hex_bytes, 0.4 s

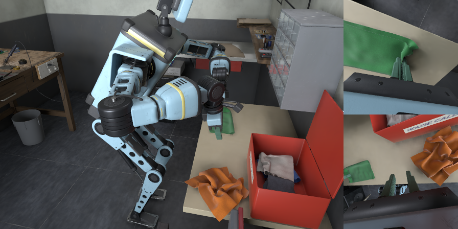R 180 520 793, 26 94 19, -16 24 -96, 30. L 271 657 1228, 11 99 -5, 12 4 99, 3. Base. Camera 672, 0 49 87, 100 0 0

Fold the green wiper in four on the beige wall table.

800800800800800800BA67F37D17BC800800800FFF800800800
